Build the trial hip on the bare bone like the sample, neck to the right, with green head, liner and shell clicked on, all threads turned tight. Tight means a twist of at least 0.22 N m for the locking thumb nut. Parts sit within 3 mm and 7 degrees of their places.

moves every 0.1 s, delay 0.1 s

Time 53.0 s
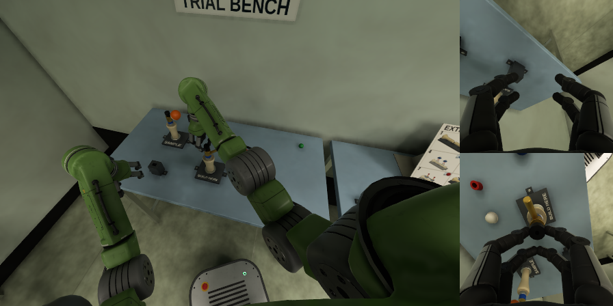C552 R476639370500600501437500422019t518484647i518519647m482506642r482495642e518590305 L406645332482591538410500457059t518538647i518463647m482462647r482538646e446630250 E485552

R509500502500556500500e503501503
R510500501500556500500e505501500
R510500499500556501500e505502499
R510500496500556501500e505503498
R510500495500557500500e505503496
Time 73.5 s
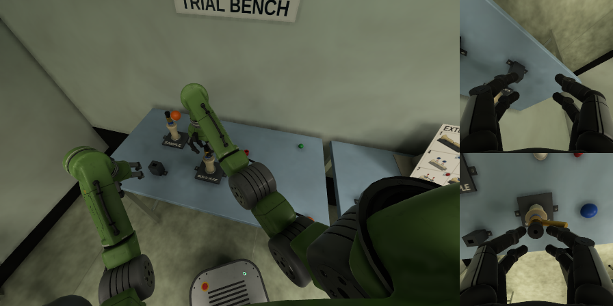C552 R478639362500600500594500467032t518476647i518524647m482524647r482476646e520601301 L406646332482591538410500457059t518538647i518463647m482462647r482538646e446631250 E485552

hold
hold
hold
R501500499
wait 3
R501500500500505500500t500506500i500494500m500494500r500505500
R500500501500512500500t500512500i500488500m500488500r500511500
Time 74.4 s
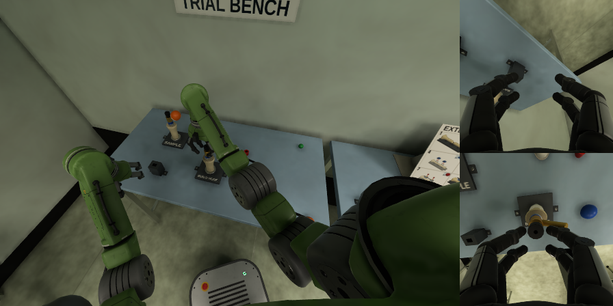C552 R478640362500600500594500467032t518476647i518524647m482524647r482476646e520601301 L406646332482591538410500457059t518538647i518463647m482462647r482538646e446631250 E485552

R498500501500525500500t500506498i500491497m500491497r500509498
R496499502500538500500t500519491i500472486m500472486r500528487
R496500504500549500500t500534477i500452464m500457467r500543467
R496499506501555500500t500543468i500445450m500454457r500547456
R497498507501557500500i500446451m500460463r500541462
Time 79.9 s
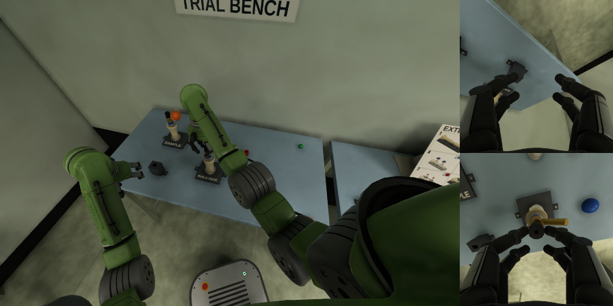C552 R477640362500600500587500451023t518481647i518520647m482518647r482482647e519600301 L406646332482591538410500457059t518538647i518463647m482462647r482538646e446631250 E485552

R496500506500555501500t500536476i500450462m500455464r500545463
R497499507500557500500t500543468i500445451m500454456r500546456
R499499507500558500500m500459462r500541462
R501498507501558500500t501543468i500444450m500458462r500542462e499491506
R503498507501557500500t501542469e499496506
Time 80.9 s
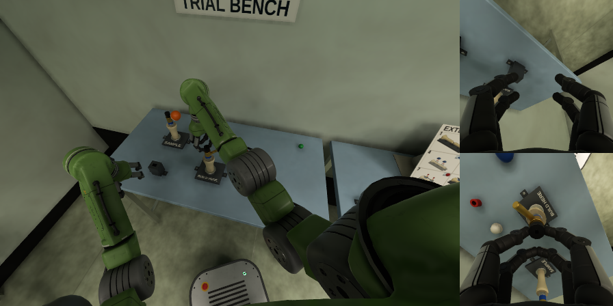C552 R477640370499600500419500441018t519484645i518518645m482505640r482496640e519591305 L406646332482591538410500457059t518538647i518463647m482462647r482538646e446631249 E485552

R509498499500558500500e504501500
R509498497500558500500e504500499
R508498496500558500500e504501498
R508499494500558500500e504502497
R507499493500556500500e504501496
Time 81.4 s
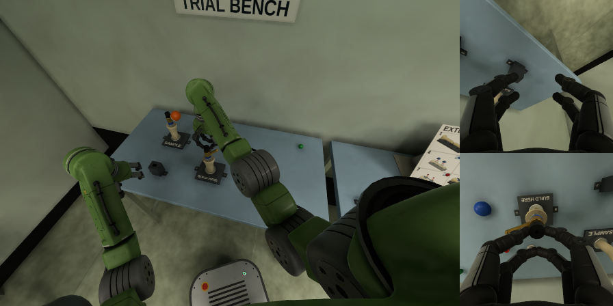C552 R482641370500600501408499540018t519484645i518518645m482505640r482496640e521592304 L406646332482591538410500457059t518538647i518463647m482462647r482538646e446631249 E485552

R505499493500547500500e503501497
R504499494500536500500e502501498
R502499497500520501500
hold
R500498499499501500500
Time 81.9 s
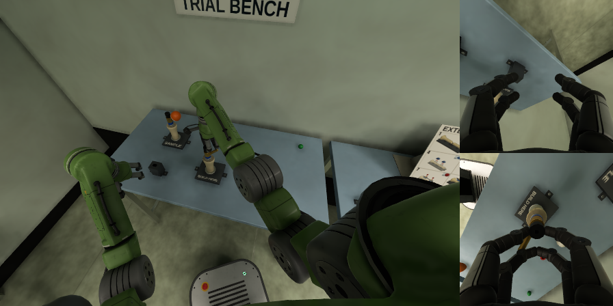C552 R484641368500600501458499591018t519484645i518518645m482505640r482496640e523594302 L406647332482591538410500457059t518538647i518463647m482462647r482538646e446631250 E485552

hold
R500499499500500500500
hold
hold
R500498499500498500500t500534479i500452466m500465473r500534473
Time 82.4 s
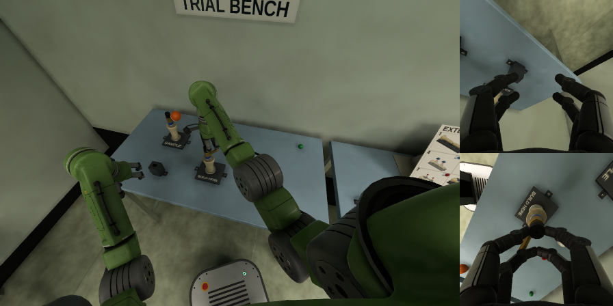C552 R484641368500600500459500591018t519484645i518518645m482505640r482496640e523594302 L406647332482591538410500457059t518538647i518463647m482462647r482538646e445631249 E485552

R500498500500495500500t500513495i500480493m500486493r500514493
R499499501500487500500t500499500i500500501m500499500r500500501
R498499502500476500500t500499500i500501500m500501500r500499500
R497499503500461500500t500499499i500502499m500501499r500499499
R495499504500447500500t500499499i500502499m500501499r500499499
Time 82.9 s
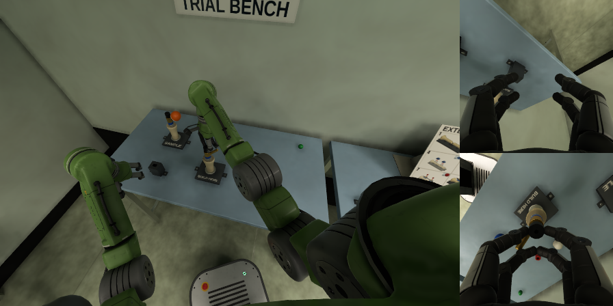C552 R483641369500600501443499582023t519481646i518520646m482507642r482494642e522594303 L406647332482591538410500457059t518538647i518463647m482462647r482538646e445631250 E485552

R493499504500441500500t500498499i500503499m500502499r500498499e493510510 Le500499501
R492500502500439500500t500498500i500502500m500502500e492512509 Le500498501
R492499500500439500500i500500501r500499500
R492499498500439500500i500499500
R492499496501439500500e494502501
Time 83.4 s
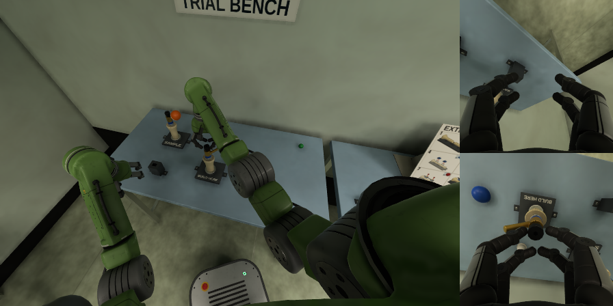C552 R479639371500600500400500494028t519479645i518523646m482509641r482492641e519597307 L406646332482591538410500457059t518538647i518463647m482462647r482538646e446630249 E485552

R493499494501439500500t500500501i500501500m500508503r500491503e496500498
R495499492500439500500m500509504r500490504e497499497
R496500491500439499500i500501501m500507503e498501497
R497499490500439500500r500496501e499501496
R499499490500439500500t500499500m500502500r500498500e501500494 Le499503503
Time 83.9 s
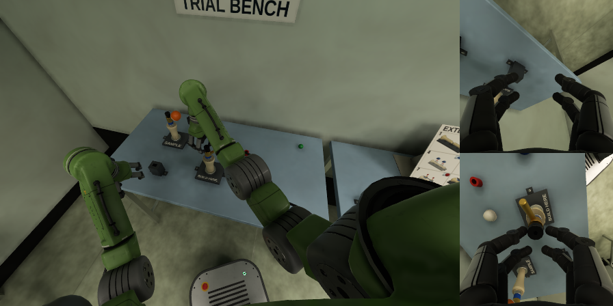C552 R476640368500600500460500408029t519478646i518523646m482517644r482483644e517599306 L406646332482591538410500457059t518538647i518463647m482462647r482538646e446630249 E485552

R502499490500439500500r500498500e503500494
R504499490500439500500m500502501e503500493
R506499491500440500500t500499500i500501500m500503501r500497501e505499493 Le500499500
R507500492500441500500m500504502r500496502e504504495
R507500494500450500500m500504501e503507497
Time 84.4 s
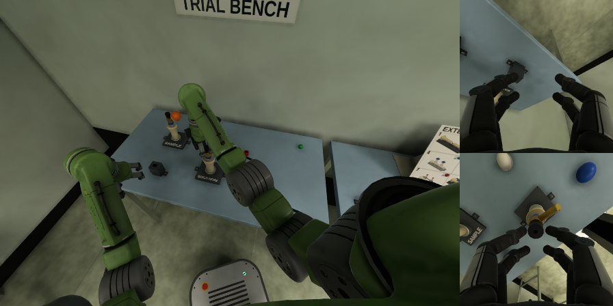C552 R476641363500600500563500422030t519477646i518523646m482520645r482480645e519600302 L406647332482591538410500457059t518538647i518463647m482462647r482538646e446631249 E485552

R506499497500463500500r500497501
R504499498500480500500
hold
hold
hold
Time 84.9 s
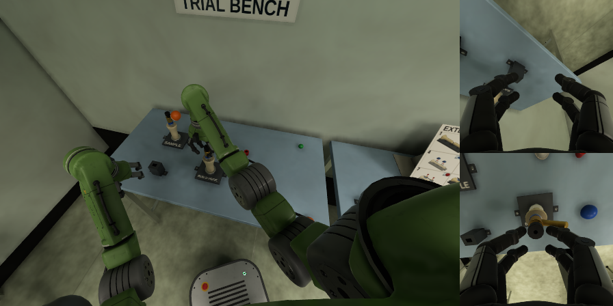C552 R478640362500600500595500468031t519477646i518524646m482523646r482476646e520602301 L406646332482591538410500457059t518538647i518463647m482462647r482538646e446631250 E485552

R500498500500505500500t500504500i500495500m500495500r500505500
R499498500500512500500t500510500i500489500m500490500r500511500
R497498501500526500500t500508500i500492500m500492500r500508500
R496499502500539500500t500510496i500484494m500485494r500515494
R495500504500551500500t500526485i500461476m500465478r500535478
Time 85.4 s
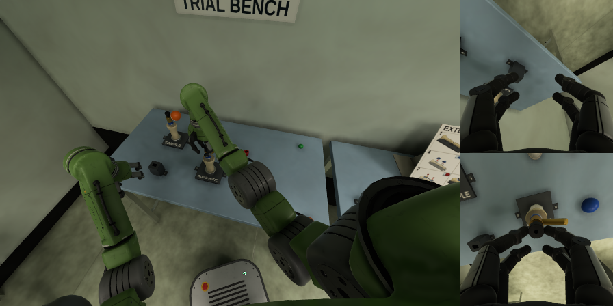C552 R477640362500600500587500450022t519481647i518520648m482516646r482484646e519600301 L406646332482591538410500457059t518538647i518463647m482462647r482538646e446631250 E485552

R496500506501558500500t500540471i500446453m500452457r500547457
R497499508501561500500t500541469i500446450m500459461r500541461
R499498508500563501500t500543468i500444449m500458462r500542462
R502498508500563501500t500542469r500541463e499489507
R504498508501562500500t500542470e499496507
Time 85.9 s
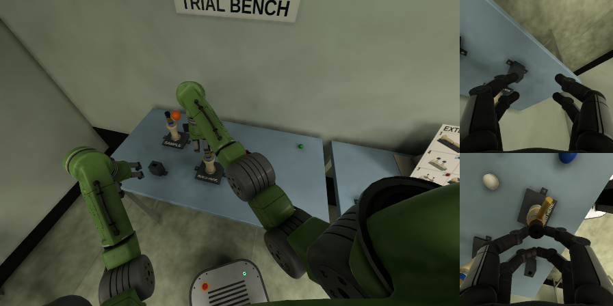C552 R475640366500600500503500400018t518484645i518518645m482504639r482496639e518592303 L406646332482591538410500457059t518538647i518463647m482462647r482538646e446631249 E485552

R505498507501562500500e500499507
R507498506500563500500e501500506
R509498504500563501500e503500505
R509498502500561500500e504499502
R508498500500552500500e503498501
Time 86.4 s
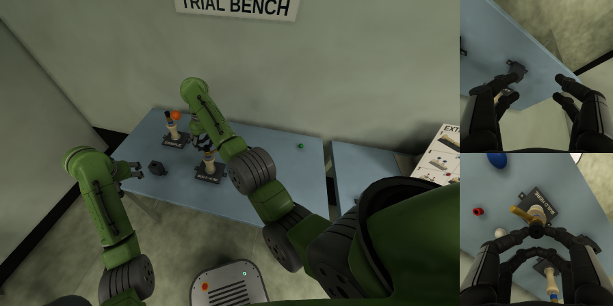C552 R478639370500600500411500453018t518484645i518518645m482504640r482495640e519591305 L406645332482591538410500457059t518538647i518463647m482462647r482538646e446631250 E485552

R507498499500542500500e503500501
R507498498500538500500e503500500
R506498497500537500500e503500499
R506498497500536500500e503501499
R506499496500536500500e503500499
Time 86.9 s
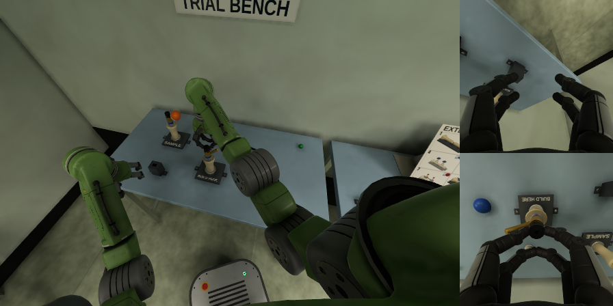C552 R481640370500600501405500531018t518484645i518518645m482504640r482495640e521592305 L406646332482591538410500457059t518538647i518463647m482462647r482538646e446631249 E485552

R505499495500536500500e502501498
R505499495500536500500e502501498
R504499494500536501500e502502498
R503499494500534501500e502501498
R502499496500522500500
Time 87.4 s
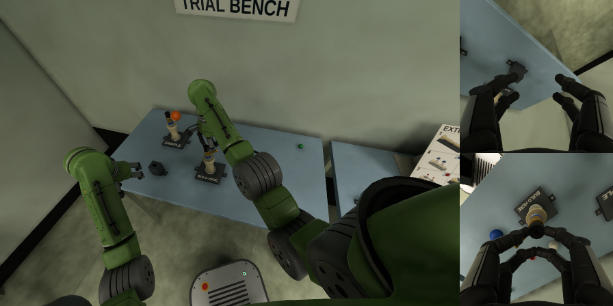C552 R483640369500600501443499582018t518484645i518518645m482504640r482495640e522593303 L406646332482591538410500457059t518538647i518463647m482462647r482538646e446631249 E485552

hold
hold
hold
R500498499499498500500t500524488i500464480m500475484r500525484
R500498499500495500500t500501500i500499500m500499500r500501500
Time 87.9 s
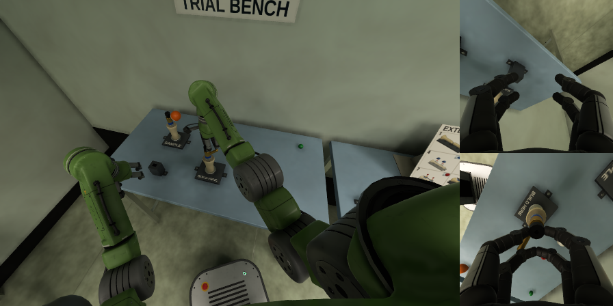C552 R484640368500600501459499591018t518484645i518518645m482504640r482495640e523593302 L406646332482591538410500457059t518538647i518463647m482462647r482538646e446631250 E485552

R499499500500487500500t500499500i500501500m500501500r500499500
R498499501500477500500t500499500i500501500
R497499504500461500500t500499499i500501499m500501499r500500499
R495499505500447500500t500498500i500501500m500501500r500499500
R493499504500440500500t500498500i500502500m500502500r500498500e493511510 Le500499501
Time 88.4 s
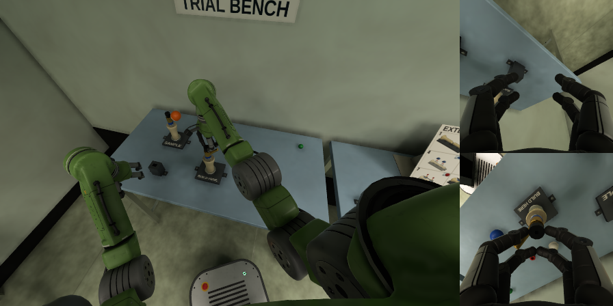C552 R483640369500600501431500572024t518481645i518521646m482507641r482493641e522594304 L406646332482591538410500457059t518538647i518463647m482462647r482538646e446631250 E485552

R492499502500438500500t500498500i500501500m500501500e492512509 Le500498501
R492500500500438500500
R492499498500439500500i500501500m500508502r500493502
R492499495500439500500t500499501m500511504r500489504e495501501
R493498494501439500500m500512504r500488504e496498497
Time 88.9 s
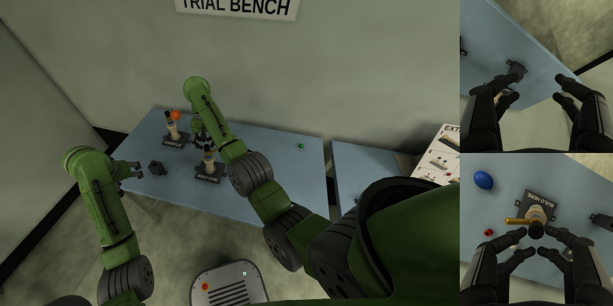C552 R479639370500600500404500471028t518478645i518522646m482509641r482490641e518598307 L406645332482591538410500457059t518538647i518463647m482462647r482538646e446629249 E485552

R494499492501439500500t501499501i500501500m500509503r500491503e497500497
R496500491500440500500t501499501m500506502r500495502e498502496
R498500492500450500500r500497501e499499497
R500499494500463500500t500499500r500498501e500498497 Le499502502
R501499496500480500500
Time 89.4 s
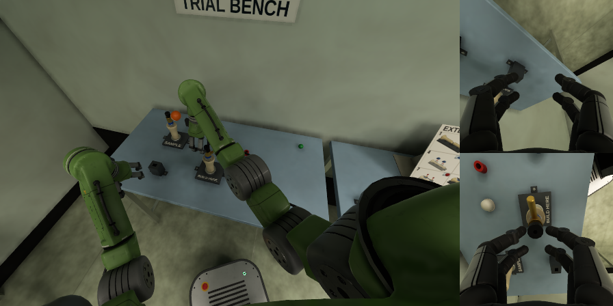C552 R475640367500600500476500403031t519477647i518523646m482523646r482478646e517599305 L406646332482591538410500457059t518538647i518463647m482462647r482538646e446630249 E485552

hold
hold
hold
R501500499500501500500t500502500i500498500m500498500r500502500
R501501499500502500500t500508500i500493500m500492500r500508500
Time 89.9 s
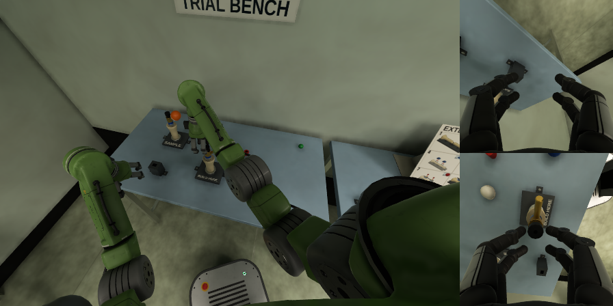C552 R475640366500600500494500400031t519476646i518523646m482523646r482476646e517598305 L406646332482591538410500457059t518538647i518463647m482462647r482538646e446630249 E485552

R501500500500505500500t500512500i500489500m500489500r500511500
R502499501501510500500t500505499i500493498m500493498r500508498
R502499502501518500500t500519490i500472486m500474486r500527486
R502500502500525500500t500534477i500452464m500457467r500543466
R503499503500533500500t500543468i500446451m500454457r500546456
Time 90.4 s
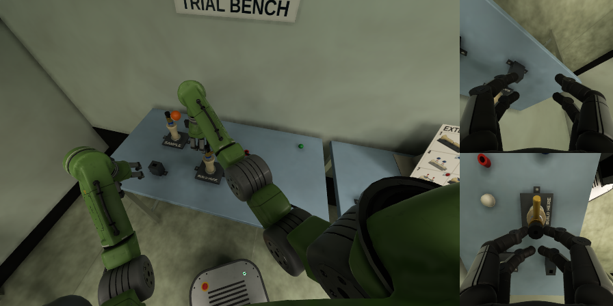C552 R476640367500600501474501403020t518482646i518518645m482506641r482495641e517598305 L406646332482591538410500457059t518538647i518463647m482462647r482538646e446630249 E485552

R504498504500538501500t500541470i500447453m500460464r500540463
R504498504500541501500t500543469i500445452m500458463r500542463
R505498503500541500500i500444451m500459463
R505498502500541500500t501542470r500542462
R506498501500542500500
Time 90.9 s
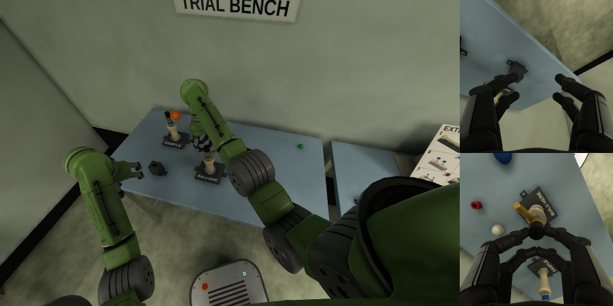C552 R477640370500600500419500441018t517484645i518517645m482504640r482495640e518593305 L406646332482591538410500457059t518538647i518463647m482462647r482538646e446630249 E485552

R507498501500542500500e503496501
R507498500500540500500e502501502
R505498499500531500500e501500501
R504498499500521500500e501497501
R503498499500516500500e501497501
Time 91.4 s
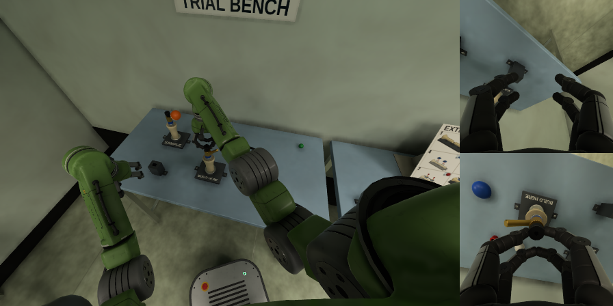C552 R480640371500600500400500501018t517484645i518517645m482504640r482496640e520592305 L406646332482591538410500457059t518538647i518463647m482462647r482538646e446630249 E485552

R503498499500515500500
R503498498500515500500e500500501
R503498498500515500500
R503498498500515500500e500502501 Le499499502
R503498498500515500500
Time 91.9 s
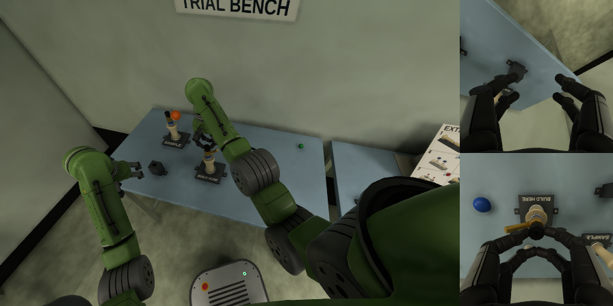C552 R481640370500600501403500525018t516484645i518518645m482504640r482496640e521591305 L406646332482591538410500457059t518538647i518463647m482462647r482538646e446630249 E485552

R503498498500515500500t503542470i499444451r500542461
R501499499500496500500i499444451
R500499499i498444450
Ri498444450
Ri498444450
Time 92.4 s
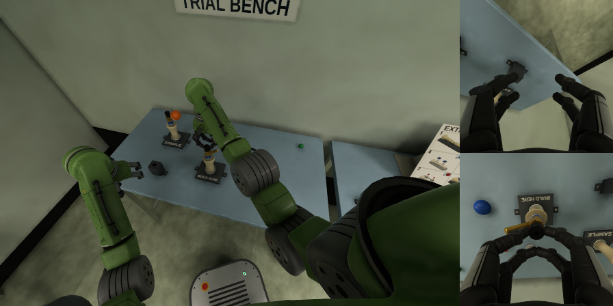C552 R481640370500600501404500528018t518484645i518518645m482504640r482496640e521592305 L406646332482591538410500457059t518538647i518463647m482462647r482538646e446630249 E485552

Ri498444451
R502499498500506500500i498444450
R503499497500519500500i498444450
R505499496500529500500i498444450e502501499
R505499497500531500500i498445451e502501499
R506499499500525500500t499540472i498446452e502499500
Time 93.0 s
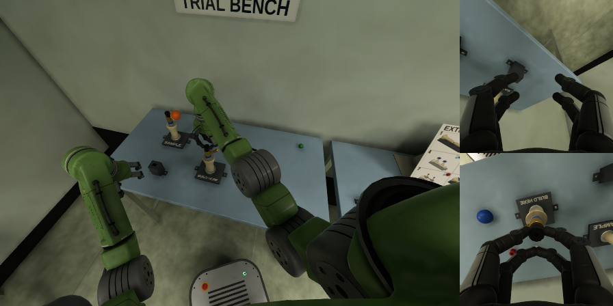C552 R482640370500600501412500548015t520485644i518516644m482504640r482496640e521591304 L406645332482591538410500457059t518538647i518463647m482462647r482538646e446630250 E485552

R509497504501515499500t497530478i500453456m500457461r500543460
Rt497524482m500457460r500544459
Rt498484509i500508504m500510506r500491506
Rt498489507i500499501m500503504r500498503
Rt499492505i500496498m500498500r500502500
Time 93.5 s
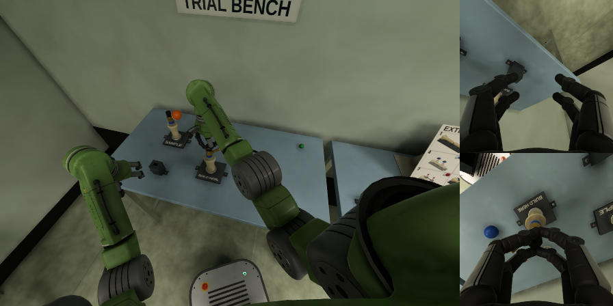C552 R482640369499600501426499567000t520500638i518506643m482505641r482495642e523592304 L407645333482591538410501457059t518538647i518463647m482462647r482538646e447630250 E485552

Rt499487504i500503500m500504500r500496500
R510501503t499479505i500514502m500515502r500485502
Rt498475506i500520503m500521503r500479503
R510501501t497473506
Rt497471506
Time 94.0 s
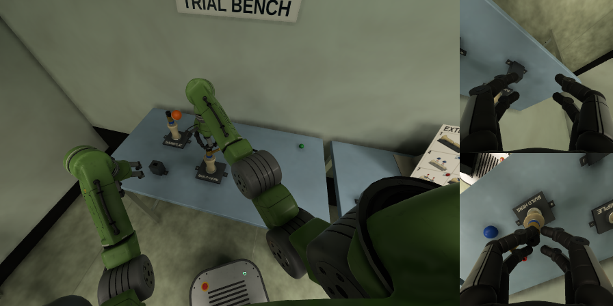C552 R482639369499600501426499567009t521493641i518518646m482518645r482482645e523591304 L407646333482591538410501457059t518538647i518463647m482462647r482538646e447630250 E485552

Rt497469506
Rt499490501
Rt500504500
Rt500509499
hold
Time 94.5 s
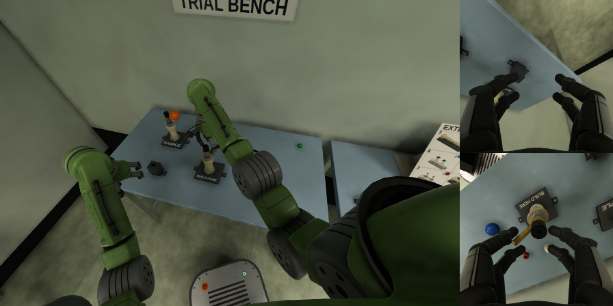C552 R482640369500600501426499567047t518465647i518528647m482528646r482472646e521592303 L406645332482591538410500457059t518538647i518463647m482462647r482538646e445630249 E485552

hold
hold
R502499499
hold
hold
